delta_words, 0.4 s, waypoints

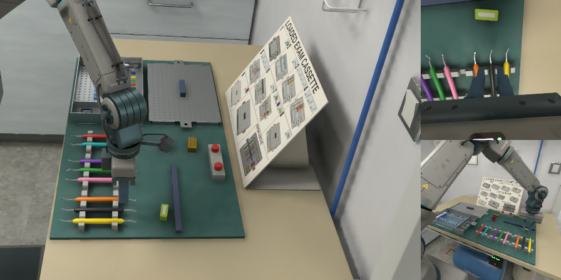R -100 875 924, 0 100 1, 10 1 -99, 20. Base. Camera 949, 6 61 79, 99 -10 0

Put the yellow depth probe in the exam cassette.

R right 4 down 14 near 33 tipaway 0 B500500500
